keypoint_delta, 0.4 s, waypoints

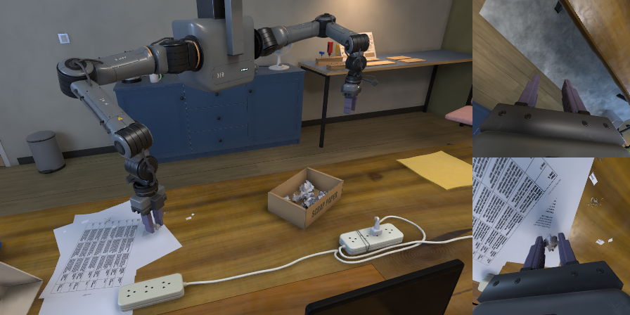R -278 586 721, 0 100 0, 52 0 85, 29. L 507 447 1327, 0 100 0, -65 0 -76, 45. Base. Camera 624, -2 45 89, 100 4 0

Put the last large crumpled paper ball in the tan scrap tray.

R502493501503500503498500496 B500500500
